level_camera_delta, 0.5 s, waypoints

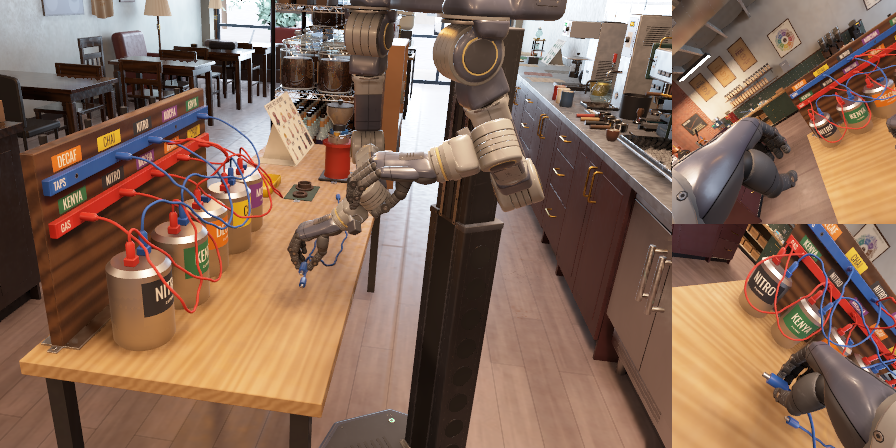R -47 601 1224, -17 98 9, -98 -18 7, 11, tips 15 36 124, 20 63 126, 4 62 126, -12 57 122, -28 57 109. L 68 335 928, -46 88 14, 88 47 -9, 26, tips 15 -26 124, 21 -67 125, 4 -67 125, -12 -68 122, -28 -69 109. Base. Camera 734, 2 37 93, 100 -4 0

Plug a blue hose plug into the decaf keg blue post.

R462420584532479514489t504529487i500481493m501490496r500499500l500500500 L500500501500500500501t500500500i500499500m500500500r500500500l500500500
